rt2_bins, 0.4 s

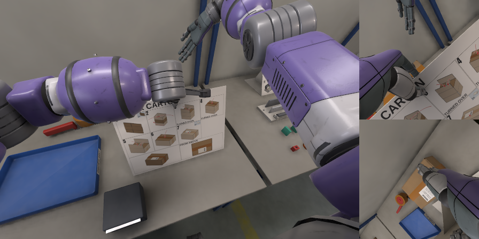R 650 -175 402, 3 99 -13, 33 -14 -93, 30, tips 56 103 74, 27 143 97, 4 153 102, -17 145 98. L 449 -115 264, 16 -4 -99, -96 24 -17, 1, tips 15 -41 124, 20 -60 125, 4 -53 126, -12 -53 121. Base. Head -17 49. Camera 93 -23 600, 62 -19 -76, -30 -95 0

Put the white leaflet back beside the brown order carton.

0 128 128 128 128 128 128 177 128 128 128 128 128 128 128 128 128 128 128 128 152 128 118 128 127 127 255 128 128 128 128 127 128 128 128 128 128 128 128 128 128 128 128 128
